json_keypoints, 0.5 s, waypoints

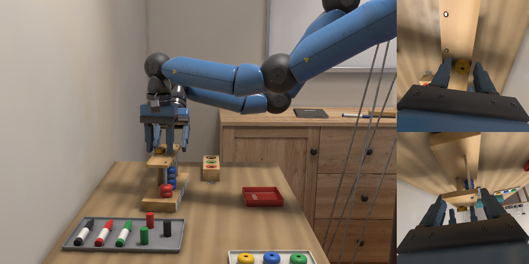R 620 -109 885, 16 68 -71, -97 23 0, 72. L 652 -38 899, 0 0 -100, 95 -32 0, 46. Base. Camera 684 1136 1213, -11 -97 -22, -99 12 0
{"right": {"points": [600.7, -191.0, 970.5, 665.1, -119.7, 885.0, 575.3, -98.1, 885.3]}, "left": {"points": [651.8, -37.7, 1019.2, 683.4, -48.4, 899.2, 620.5, -26.9, 899.2]}, "base": [0.0, 0.0, 0.000]}

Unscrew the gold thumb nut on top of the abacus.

{"right": {"points": [601.0, -190.8, 971.0, 653.5, -116.7, 885.5, 587.5, -100.8, 885.7]}, "left": {"points": [651.6, -37.6, 1019.3, 667.1, -42.9, 899.4, 636.2, -32.3, 899.3]}}
